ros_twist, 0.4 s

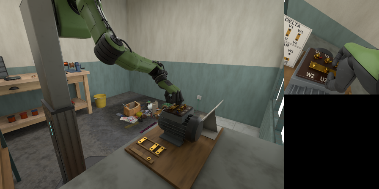R 288 -543 197, 3 -14 -99, -14 -98 13, 11, tips 17 29 106, 17 66 108, 7 43 74, -10 41 66. Base. Camera -271 -861 469, 68 66 -32, 70 -72 -1

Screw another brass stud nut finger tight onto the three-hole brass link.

twist: {linear: {x: 0.023, y: -0.007, z: -0.009}, angular: {x: 0.01, y: 0.16, z: 0.83}}
gripper: {position: 0.007}
thumb: {thumb_x: 0.001, thumb_y: 0.002, thumb_z: 0.002}
index: {index_x: 0.001, index_y: 0.002, index_z: 0.001}
middle: {middle_x: -0.001, middle_y: 0.000, middle_z: -0.001}
ring: {ring_x: 0.000, ring_y: -0.001, ring_z: 0.001}
cmd_vel: {linear: {x: 0.000, y: 0.000}, angular: {z: 0.000}}
